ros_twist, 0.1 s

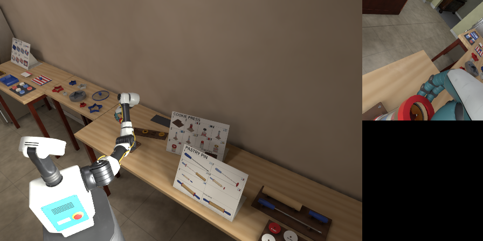R 601 -404 254, 7 0 -100, 63 78 4, 51, tips 17 11 125, 24 77 125, 6 77 125, -10 43 56, -22 42 51. Base. Camera -851 -254 1380, 71 -29 -64, -42 -91 -6

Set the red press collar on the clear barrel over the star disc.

twist: {linear: {x: -0.007, y: -0.001, z: -0.016}, angular: {x: -0.04, y: -0.24, z: 0.04}}
gripper: {position: 0.036}
thumb: {thumb_x: 0.000, thumb_y: 0.000, thumb_z: 0.000}
index: {index_x: 0.000, index_y: 0.000, index_z: 0.000}
middle: {middle_x: 0.000, middle_y: 0.000, middle_z: 0.000}
ring: {ring_x: 0.000, ring_y: 0.000, ring_z: 0.000}
little: {little_x: 0.000, little_y: 0.000, little_z: 0.000}
cmd_vel: {linear: {x: 0.000, y: 0.000}, angular: {z: 0.00}}
